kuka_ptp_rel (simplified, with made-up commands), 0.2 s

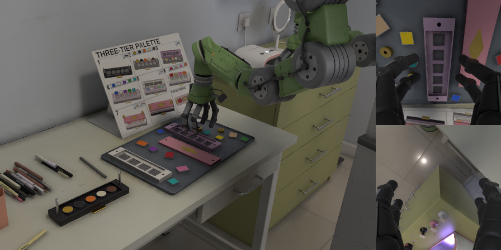R joints 10 -34 86 58 123 144 60, 436 -260 183, 0 0 -100, 60 80 0, 126, tips 18 -74 147, 18 74 147, -18 74 147, -18 -74 147. L joints -6 -20 63 54 40 -120 -32, 466 156 62, -1 1 -100, -20 98 1, 63, tips 18 39 147, 18 -39 147, -18 -39 147, -18 39 147. Torso joints 737. Base. Camera -502 1012 695, 69 -57 -44, -61 -79 6

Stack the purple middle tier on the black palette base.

L: PTP_REL {A1 0.00, A2 0.36, A3 -0.85, A4 -0.23, A5 -0.62, A6 1.09, A7 -0.61}
L: GRIP(62.8)
